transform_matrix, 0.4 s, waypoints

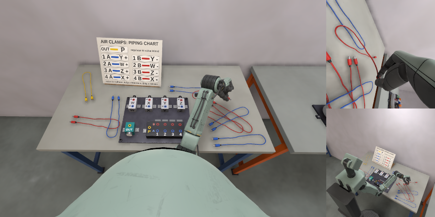R 625 -363 126, -18 -59 -79, 96 -29 0, 0, tips 20 43 149, 22 70 151, 8 54 75, -13 52 67. Base. Head 0 56. Camera 101 0 782, 56 0 -83, 0 -100 0
matrix: 0.225 0.958 -0.179 0.625 0.752 -0.287 -0.593 -0.363 -0.619 -0.001 -0.785 0.126; gripper: 0.000; thumb: 0.020 0.043 0.149; index: 0.022 0.070 0.151; middle: 0.008 0.054 0.075; ring: -0.013 0.052 0.067
base: 0.000 0.000 0.000
head: 0.001 0.977

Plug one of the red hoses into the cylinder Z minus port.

matrix: 0.190 0.961 -0.200 0.653 0.613 -0.275 -0.741 -0.403 -0.767 0.018 -0.641 0.084; thumb: 0.022 0.061 0.142; index: 0.024 0.052 0.144; middle: 0.008 0.053 0.076
base: -0.001 0.000 0.000
head: -0.002 0.977
